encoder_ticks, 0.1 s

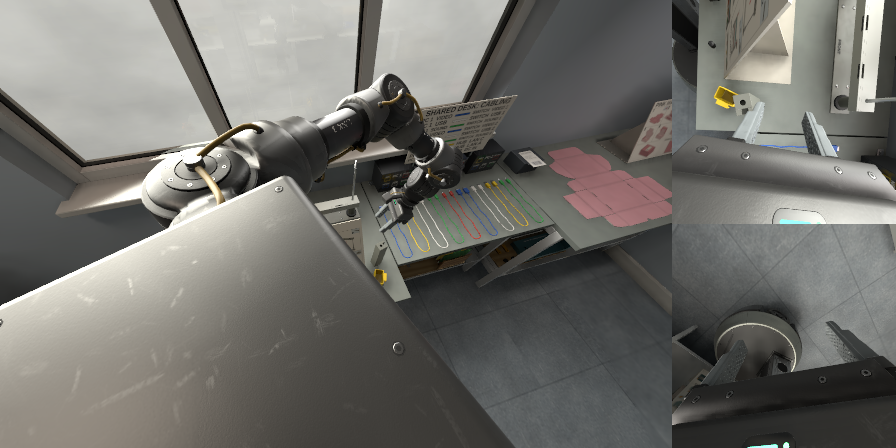R joints 14 48 -117 80 7 -31 149, 59 -401 654, 0 0 -100, -71 -71 1, 110. L joints 83 21 -127 71 -76 17 111, 476 326 952, -39 21 -90, 48 88 0, 54. Torso joints 926. Base. Head 55 57. Camera 91 58 1609, 32 45 -84, 82 -58 0
2207,2591,714,2963,2131,1692,3746,110,2998,2286,607,2857,1188,2237,3310,54,926,0,0,2048,2672,2692

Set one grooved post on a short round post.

2207,2591,714,2962,2131,1692,3746,110,2982,2253,612,2801,1182,2297,3386,54,926,0,0,2048,2672,2692
